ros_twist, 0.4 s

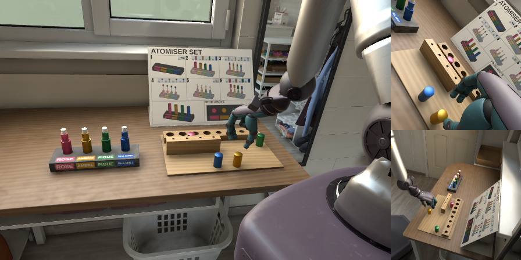R 477 -117 98, 4 1 -100, 99 16 4, 37, tips 15 21 124, 24 73 125, 6 73 125, -10 40 66, -22 39 59. Camera -31 339 479, 76 -45 -47, -48 -87 7

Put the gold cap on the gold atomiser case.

twist: {linear: {x: 0.000, y: -0.003, z: -0.013}, angular: {x: 0.00, y: 0.00, z: 0.01}}
gripper: {position: 0.037}
thumb: {thumb_x: 0.000, thumb_y: 0.000, thumb_z: 0.000}
index: {index_x: 0.000, index_y: 0.000, index_z: 0.000}
middle: {middle_x: 0.000, middle_y: 0.000, middle_z: 0.000}
ring: {ring_x: 0.000, ring_y: 0.000, ring_z: 0.000}
little: {little_x: 0.000, little_y: 0.000, little_z: 0.000}
